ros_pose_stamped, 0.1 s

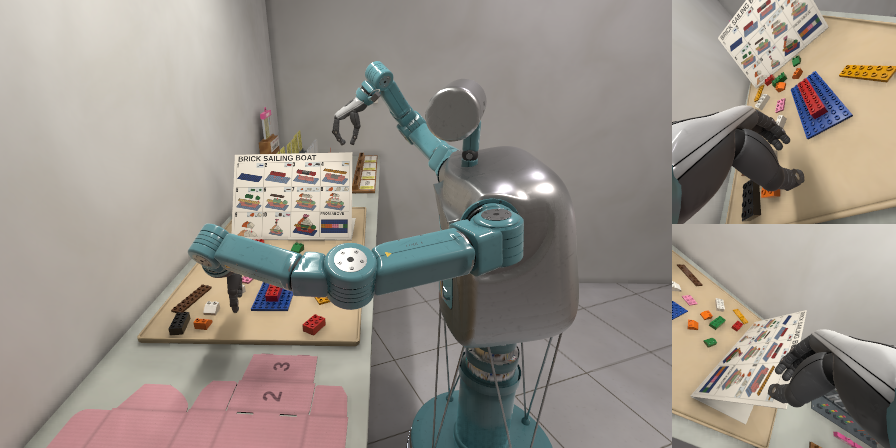R 425 -346 326, 0 0 -100, 99 -14 0, 16, tips 15 31 124, 21 63 125, 4 62 125. L 660 201 75, 0 -1 -100, -26 97 -1, 44, tips 15 -17 124, 21 -76 125, 4 -77 126. Base. Camera 318 1005 617, 11 -91 -40, -99 -10 -5
right_pose: {position: {x: 0.4246, y: -0.3455, z: 0.3258}, orientation: {x: -0.754, y: -0.656, z: 0.002, w: 0.000}}
right_gripper: {position: 0.0165}
right_thumb: {thumb_x: 0.0153, thumb_y: 0.0311, thumb_z: 0.1243}
right_index: {index_x: 0.0208, index_y: 0.0627, index_z: 0.1250}
right_middle: {middle_x: 0.0042, middle_y: 0.0624, middle_z: 0.1251}
left_pose: {position: {x: 0.6599, y: 0.2011, z: 0.0751}, orientation: {x: -0.131, y: 0.991, z: -0.004, w: 0.001}}
left_gripper: {position: 0.0441}
left_thumb: {thumb_x: 0.0146, thumb_y: -0.0172, thumb_z: 0.1244}
left_index: {index_x: 0.0211, index_y: -0.0760, index_z: 0.1253}
left_middle: {middle_x: 0.0036, middle_y: -0.0765, middle_z: 0.1256}
base: {forward: 0.0000, left: 0.0000, turn_left: 0.000}

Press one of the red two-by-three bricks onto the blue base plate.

right_pose: {position: {x: 0.4259, y: -0.3487, z: 0.3242}, orientation: {x: -0.755, y: -0.656, z: 0.002, w: 0.002}}
right_thumb: {thumb_x: 0.0152, thumb_y: 0.0313, thumb_z: 0.1242}
right_index: {index_x: 0.0208, index_y: 0.0633, index_z: 0.1249}
right_middle: {middle_x: 0.0042, middle_y: 0.0632, middle_z: 0.1250}
left_pose: {position: {x: 0.6608, y: 0.1982, z: 0.0749}, orientation: {x: -0.131, y: 0.991, z: -0.003, w: 0.001}}
left_gripper: {position: 0.0440}
left_thumb: {thumb_x: 0.0147, thumb_y: -0.0169, thumb_z: 0.1244}
left_index: {index_x: 0.0211, index_y: -0.0761, index_z: 0.1253}
left_middle: {middle_x: 0.0037, middle_y: -0.0766, middle_z: 0.1256}
base: {forward: 0.0100, left: -0.0291, turn_left: -0.032}
